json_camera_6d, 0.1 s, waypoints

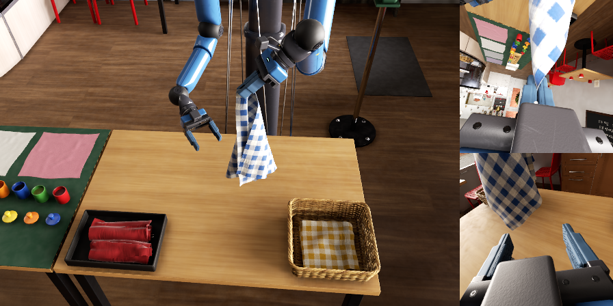R -78 -41 1421, 51 78 -36, -85 40 -34, 80. L 38 -167 1083, -72 57 40, 17 70 -69, 6. Base. Camera 1156, -3 -70 -72
{"right": {"position": [-0.078, -0.041, 1.421], "rotation": [0.126, -0.484, -0.866, -0.851, 0.395, -0.345], "gripper": 0.080}, "left": {"position": [0.038, -0.167, 1.083], "rotation": [0.674, 0.430, 0.601, 0.170, 0.702, -0.692], "gripper": 0.006}, "base": [0.000, 0.000, 0.000]}

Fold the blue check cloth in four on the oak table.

{"right": {"position": [-0.078, -0.041, 1.421], "rotation": [0.126, -0.484, -0.866, -0.851, 0.395, -0.345], "gripper": 0.080}, "left": {"position": [0.038, -0.167, 1.083], "rotation": [0.673, 0.431, 0.601, 0.169, 0.701, -0.693], "gripper": 0.000}, "base": [0.000, -0.001, -0.001]}
